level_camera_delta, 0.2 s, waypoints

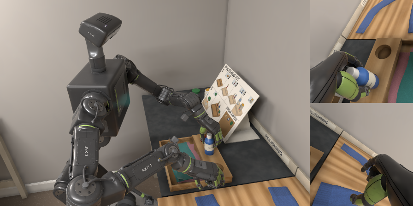R 157 736 646, 26 97 -2, 97 -26 -3, 41, tips 15 8 124, 15 85 125, 7 44 74, -10 40 66, -21 39 59. L 206 788 938, 0 100 -1, -84 1 54, 36, tips 15 -20 124, 21 -72 125, 4 -70 125, -13 -65 122, -28 -67 109. Base. Camera 880, -3 51 86, 100 7 0

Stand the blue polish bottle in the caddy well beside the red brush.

R500500501500500500501t499500500i500500500m500500499r500500500l500500500 L500514500500500500486t502481496i500514497m500504498r500500500l500500500 B500500500
